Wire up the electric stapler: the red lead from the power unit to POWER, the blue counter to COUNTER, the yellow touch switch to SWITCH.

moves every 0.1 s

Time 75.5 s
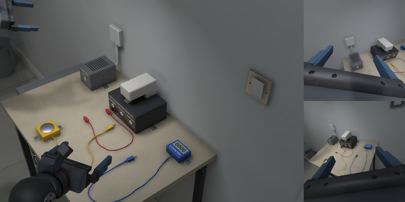C540 R461676407535533588593502462110e422745271 L390673577586531540528536411110e282764569

R499499499 L499498499500500500460
L502502496499498500460
L506509493498494499460
L511516489497490499460
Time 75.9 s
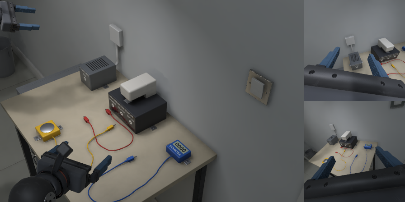C540 R461676407535533587593502462110e422745271 L392675576584531544533534412070e283765569

L514522486495487499465
L516525484494486499500
L518528482494485499500
L518529482494484499500
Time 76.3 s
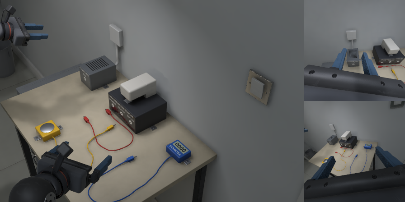C540 R461676407535533587593502462110e422745271 L399687569574534558551526418041e285765569

L518530482494483498500e508483511
L518529482494484498500e500465522
L516527483494485499500e500452528
L515526484494486499500e509453525
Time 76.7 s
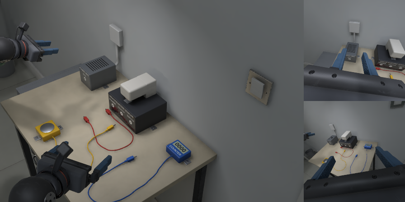C540 R461676407535533587593501462110e422745271 L407699563560538570569519430041e286754576

L515524484494486499500e515450525
L514522485494488499500e518451522
L512520487495489499500e522459516
L511519488495490500500e526472510
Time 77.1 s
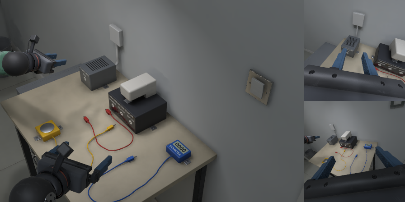C540 R461677407535533587593502462110e422745271 L413709557548542577581513443041e292734585

L511518488495490500500e531481506
R499498498 L509515489496491499500e529490502
L506511491497494500500e522498500
L504507493498496500500e517499499
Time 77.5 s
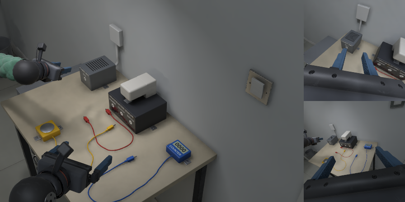C540 R461676407535533587593502462110e422745271 L416715554539546580587510452041e302728587

L505505493498497500500e515487503
L505505493498497500500e514474506
L504505495498497500500e511467507
L503505495498497500500e510469506
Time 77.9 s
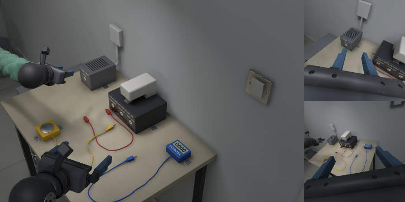C540 R461676407535533587593502462110e422745271 L418718552535547581589509456041e306718589

L502504495498497499500e511471504
L502504495499497499500e512475503
L502505495499497500500e512475503
L502505496498497500500e513476501
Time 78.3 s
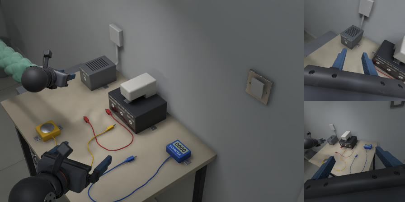C540 R461676407535533587593502462110e422745271 L420721550532548581591508460041e309706591

L503504496498497500500e513477501
L503505495498496500500e515476501
L504506494498496500500e519474499
L504506494498496500500e519478498
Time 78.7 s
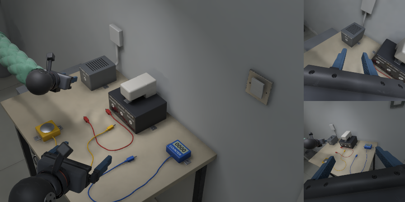C540 R461676407535533587593502462110e422745271 L421724549528550582593506464041e314695591

L504506494498496499500e520479497
Re500503503 L505509492498495499500e524477496
L507512490497493500500e531472493
L510515488496491500500e537471491
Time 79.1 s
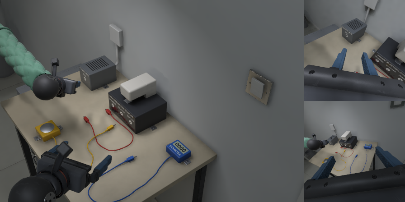C540 R461676407535533587593502462110e422745271 L424729546521553582596505472041e322685589

L511519487495488499500e540476489
L512523485495486499500e545481486
L512524485494485499500e544486485
L511527486493484499500e541494485
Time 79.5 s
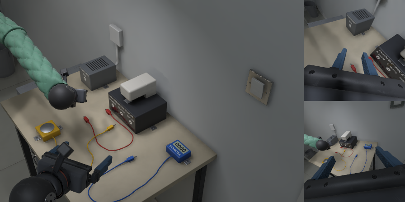C540 R461676407535533588593502462110e423745271 L429739541506559581600502492041e338677584

L510529487493484498500e538497485
L509531489493485499500e536493484
L506533493494486499500e531491485
L504529497495488499500e523498489
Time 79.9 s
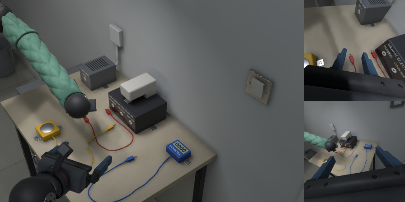C540 R461676407535533588593502462110e423745271 L433753537490566575599500513041e351674579

L501523499496491499500
L498514501497494499500
L497507501
hold
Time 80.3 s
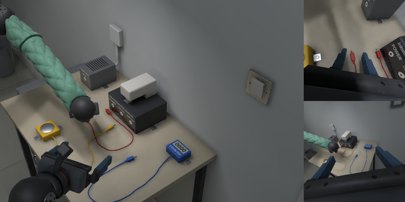C540 R461676407535533588593502462110e423745271 L433758538485568572598500520041e353676578

L500498499500500500500
L500498499
L500502500
L499509501
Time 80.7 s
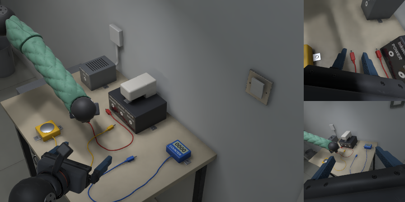C540 R461676407535533588593502462110e423745271 L433759538485568572598500520041e353676578

L499517502500499500500
L499521503
L499520503500499500500
L499516502500499500500
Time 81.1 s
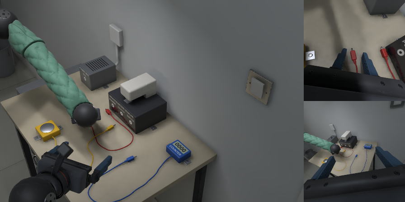C540 R461676407535533588593502462110e423745271 L433768539484568571598500522041e354680577

L499509501
L499503500
Le506499497
L499499500500500500460
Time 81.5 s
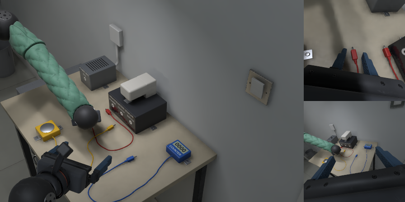C540 R461676407535533588593502462110e422745271 L433770539484568571598500522041e355681577

hold
hold
hold
L499498499
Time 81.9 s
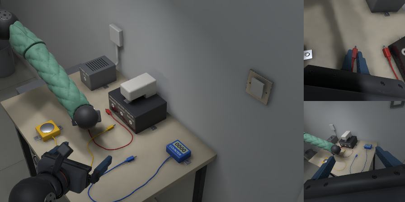C540 R461676407535533588593502462110e422745271 L433770539484568571597500522013e355681577

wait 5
L499497499
hold
L499497499
hold
hold
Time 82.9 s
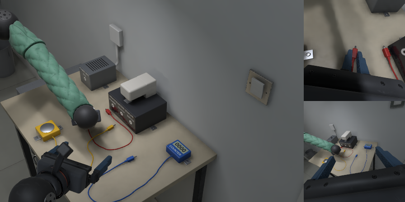C540 R461676407535533588593502462110e422745271 L433769539484568571597500522013e355681577

L499491499
L498484500
L497478504500501500500
L495477509500503500500
